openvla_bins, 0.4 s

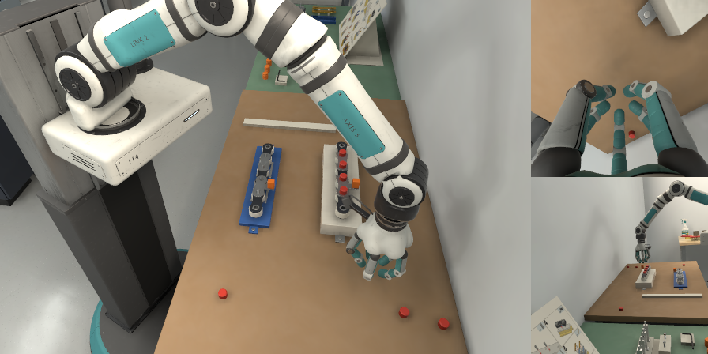R 233 188 813, -1 72 70, 97 17 -16, 31, tips 0 -23 146, 22 -7 146, 14 19 147, -14 19 146, -22 -7 147. Base. Camera 1620, 0 -72 -69

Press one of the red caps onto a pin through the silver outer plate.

168 165 98 127 142 141 50 128 128 128 128 128 128 128 128 128 128 128 128 128 128 128 128 128 128
